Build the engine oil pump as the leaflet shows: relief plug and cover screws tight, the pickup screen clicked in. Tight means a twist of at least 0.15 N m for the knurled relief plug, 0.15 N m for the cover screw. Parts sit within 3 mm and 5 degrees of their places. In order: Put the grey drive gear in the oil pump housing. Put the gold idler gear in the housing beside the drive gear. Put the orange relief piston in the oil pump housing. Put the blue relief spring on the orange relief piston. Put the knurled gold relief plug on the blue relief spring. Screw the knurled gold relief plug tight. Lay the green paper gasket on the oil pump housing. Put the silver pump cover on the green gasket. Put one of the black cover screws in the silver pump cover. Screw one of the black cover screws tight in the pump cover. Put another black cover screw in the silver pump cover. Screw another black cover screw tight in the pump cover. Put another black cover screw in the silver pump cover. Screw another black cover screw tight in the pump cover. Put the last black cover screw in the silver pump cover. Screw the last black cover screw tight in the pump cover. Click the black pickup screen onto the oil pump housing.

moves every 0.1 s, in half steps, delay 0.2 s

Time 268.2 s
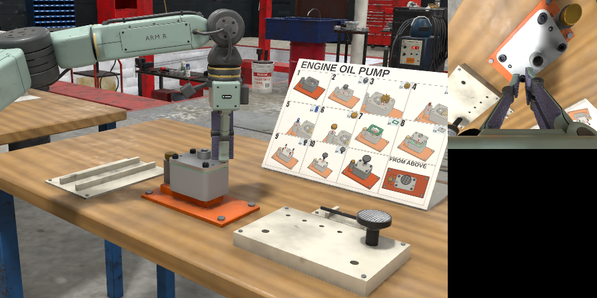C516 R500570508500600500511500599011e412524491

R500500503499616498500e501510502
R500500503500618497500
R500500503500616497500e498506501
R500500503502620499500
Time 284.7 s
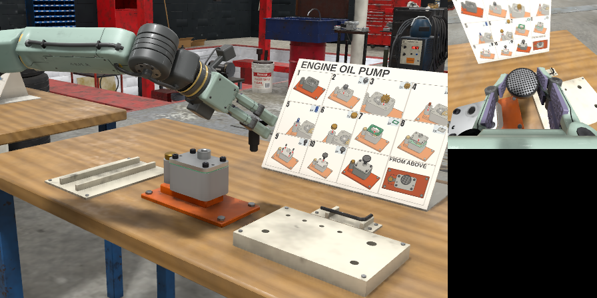C516 R509550496570555546555500416053e376523489

R422502566e418516469
R445514547e445518477
R473526524e474520490
R492522509e490512498
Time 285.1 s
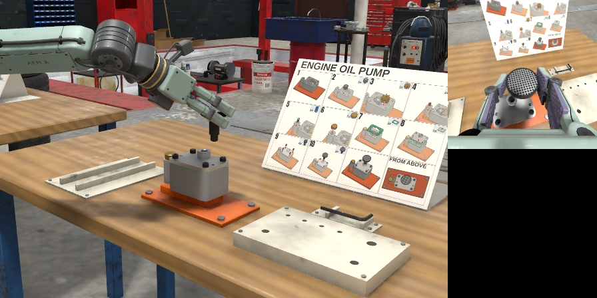C516 R492550511570555546555500416053e358526483

R498510501
hold
hold
R500500500
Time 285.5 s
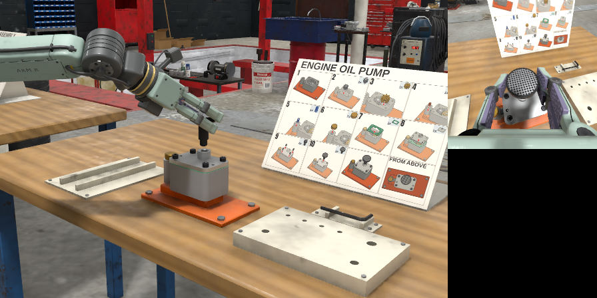C516 R490554513570555546555500417053e357528482

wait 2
R500504500
R500510500
R500512500
R500512500
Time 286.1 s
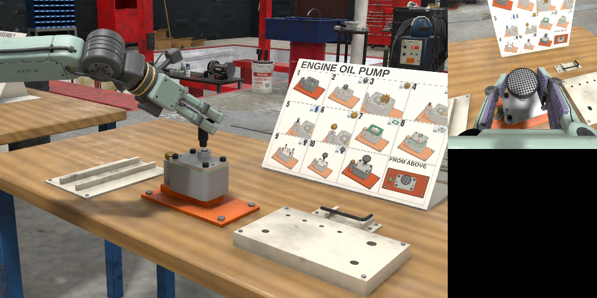C516 R490555513570555546555500417053e357529482

R500510500
R500510500
R500510500
R500512500
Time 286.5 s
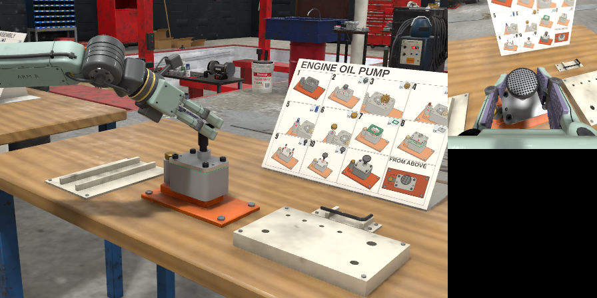C516 R490557513570555546555500416053e357530483

R500512500
R500510500
R498510501
R498512501
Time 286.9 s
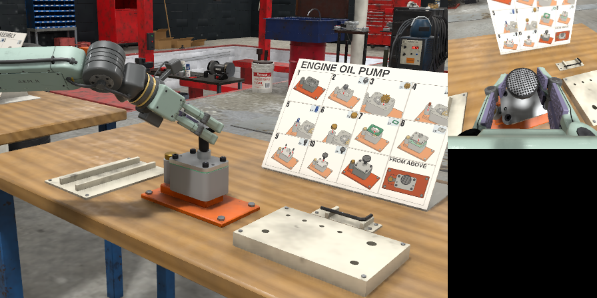C516 R490559513570555546555500417053e357532483

R498518501
R500522500
R500526500
R500530500
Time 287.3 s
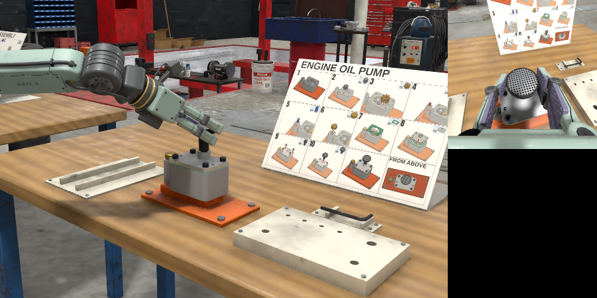C516 R490559513570554546555500416053e357533483

R501502502500500500500
R498502501497500503500
hold
hold
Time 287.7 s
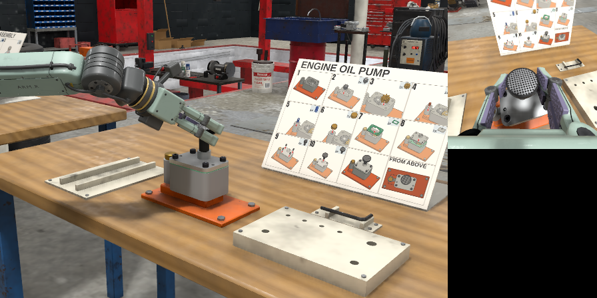C516 R490560513570554547555501416053e357533483

hold
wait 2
R497500500497500503500
R497496500
hold
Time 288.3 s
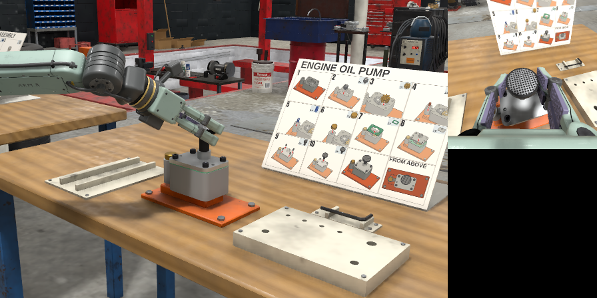C516 R490560513570554547555501416053e357533483

hold
R497498500499500498519
R497502500
hold
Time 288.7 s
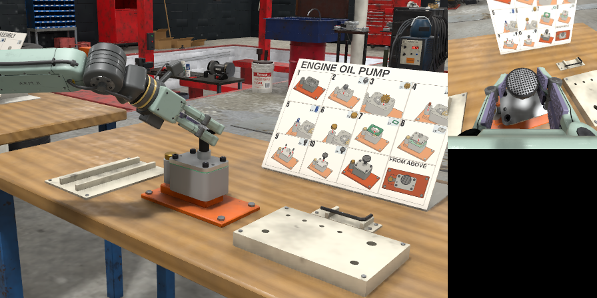C516 R490560513570555546555501417053e357532483

hold
hold
hold
R496482498500500500540
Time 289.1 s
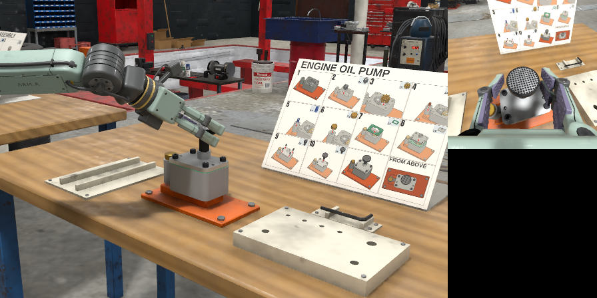C516 R490560513570555546555500417072e357533483

R489462493500500500540
R480438488500500500540
R473420483500500500540
R468412480500500500537
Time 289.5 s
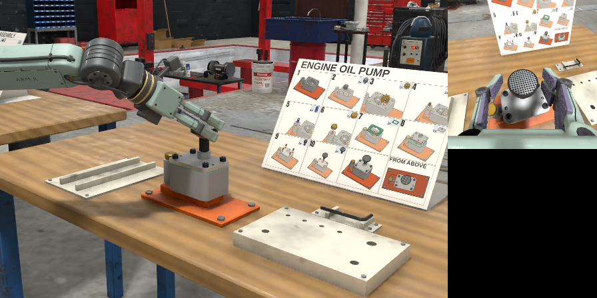C516 R488555512570555546555500417080e355528481

R468416480
R476432483e481462477
R484454490
R492478496
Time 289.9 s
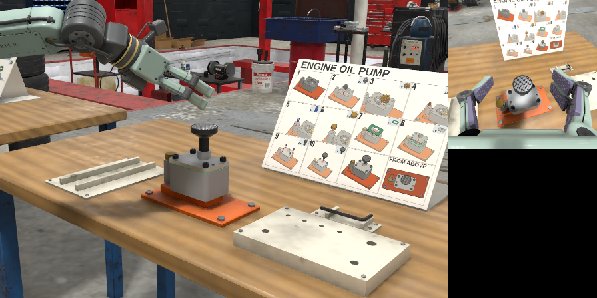C516 R482537508570555546555500417113e350519476

R497492500
hold
hold
hold
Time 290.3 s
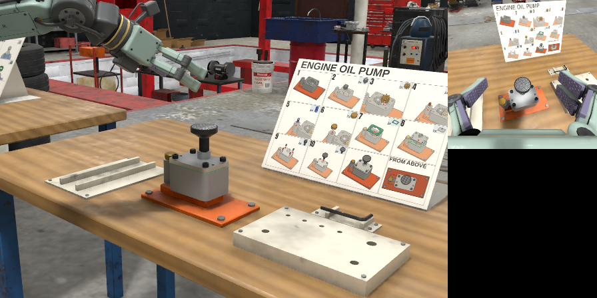C516 R480532507570555546555500417120e349517475

hold
hold
hold
hold
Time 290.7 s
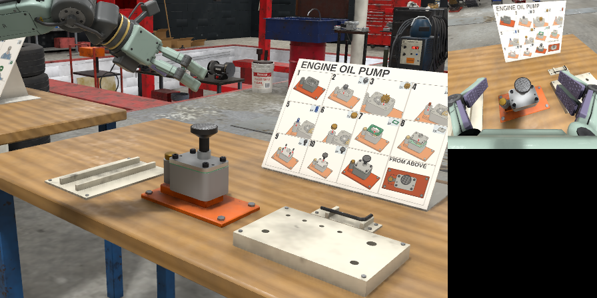C516 R480532507570555546555500417120e349517475

hold
hold
hold
hold
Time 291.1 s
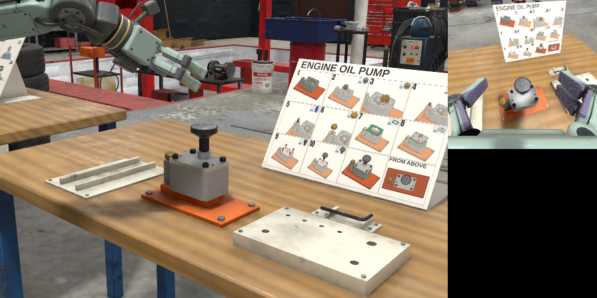C516 R480532507570555546555500417120e349517475

done
